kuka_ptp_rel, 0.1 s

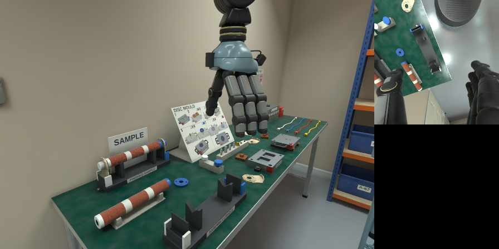R joints 46 19 26 109 -10 54 -106, 588 -246 357, 0 0 -100, 0 100 0, 152, tips 0 -92 176, 30 90 178, 0 90 178, -30 90 178. Torso joints 547. Base. Camera 874 173 482, -37 -89 -28, -92 38 0

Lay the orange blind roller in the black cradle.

PTP_REL {A1 0.20, A2 -0.19, A3 0.01, A4 0.22, A5 0.13, A6 -0.13, A7 -0.24}
SET_base({forward 11.3, left -0.1, turn_left -1.62})
